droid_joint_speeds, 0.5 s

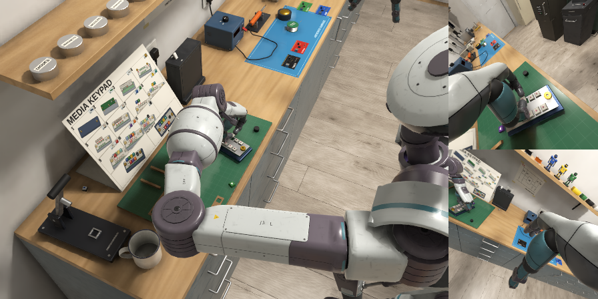R joints 102 132 -47 130 112 -70 12, 327 -561 405, 0 0 -100, 100 -9 0, 119, tips 21 -14 152, 30 130 154, 6 130 155. L joints 109 19 -91 94 98 -59 -33, 637 -169 53, 3 9 -100, 22 97 9, 2, tips 24 -41 134, 27 -71 136, 9 -55 81. Torso joints 439. Camera 262 696 1097, 27 -58 -77, -90 -43 1

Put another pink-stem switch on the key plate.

[0.00, 0.00, 0.00, 0.00, 0.00, 0.00, 0.00, 0.00, 0.000, 0.000, 0.000, 0.000, 0.000, 0.000, 0.000, 0.000, 0.000, -0.03, 0.00, -0.01, -0.01, -0.03, 0.02, 0.01, 1.00, 0.000, 0.000, 0.000, 0.000, 0.000, 0.000, 0.000, 0.000, 0.000, 0.000]
